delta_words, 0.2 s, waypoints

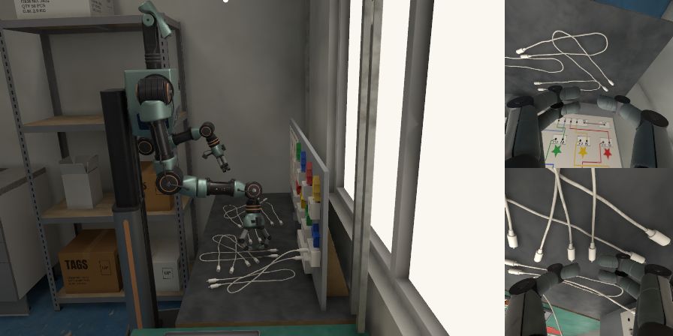R -14 694 1287, 1 96 -29, 87 14 48, 22, tips 0 -20 130, 12 19 131, -12 19 131. L -149 520 1830, 37 93 5, -12 0 99, 21, tips 0 20 129, 12 -19 131, -12 -19 131. Base. Camera 740, -1 27 96, 100 3 0

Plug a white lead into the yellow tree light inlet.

R right 7 down 36 near 10 cw 3 close 1t500500500i500501500m500501500 L near 1 tipaway 0 open 1t500501499i500499500m500499500 B500500500
